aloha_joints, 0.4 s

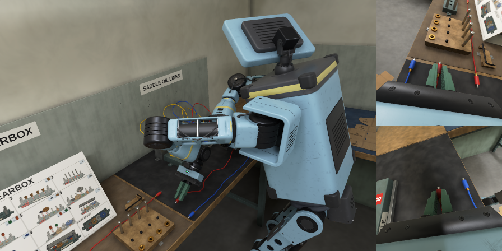R joints 107 -5 -126 97 97 -103 15, 329 -111 50, -3 -77 -64, -100 5 -1, 11. L joints 112 37 -138 123 67 -101 3, 329 366 48, 0 76 -64, 100 0 -1, 11. Torso joints 470. Base. Camera -239 915 760, 59 -67 -44, -77 -63 -8
[1.957, 0.650, -2.415, 2.143, 1.168, -1.755, 0.044, 0.10, 1.864, -0.086, -2.200, 1.691, 1.687, -1.798, 0.254, 0.10, 0.470, 0.000, 0.000, 0.000]

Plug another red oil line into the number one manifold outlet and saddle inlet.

[2.005, 0.696, -2.375, 2.194, 1.196, -1.725, 0.008, 0.00, 1.900, -0.053, -2.144, 1.744, 1.685, -1.767, 0.262, 0.00, 0.470, 0.000, 0.000, 0.000]
